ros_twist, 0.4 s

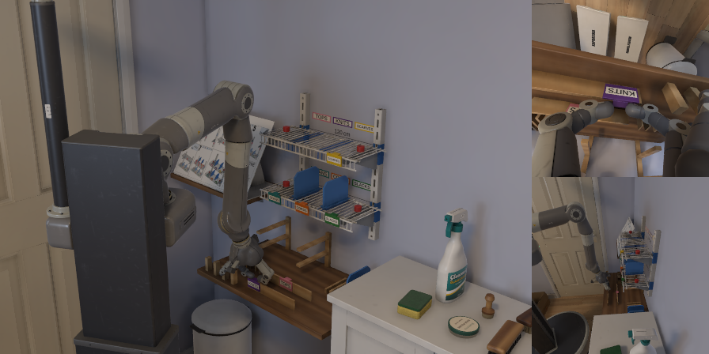R 558 -143 42, 36 -15 -92, 37 93 -1, 17, tips 0 -22 159, 30 124 157, 0 18 160, -30 124 157. Base. Camera -1366 -697 1131, 91 25 -34, 26 -97 0

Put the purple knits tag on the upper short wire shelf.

twist: {linear: {x: 0.000, y: 0.000, z: 0.055}, angular: {x: 0.00, y: 0.00, z: 0.00}}
gripper: {position: 0.001}
thumb: {thumb_x: 0.000, thumb_y: 0.006, thumb_z: -0.006}
index: {index_x: 0.000, index_y: -0.025, index_z: 0.018}
middle: {middle_x: 0.000, middle_y: -0.012, middle_z: -0.010}
ring: {ring_x: 0.000, ring_y: -0.023, ring_z: 0.018}
cmd_vel: {linear: {x: 0.000, y: 0.000}, angular: {z: 0.000}}
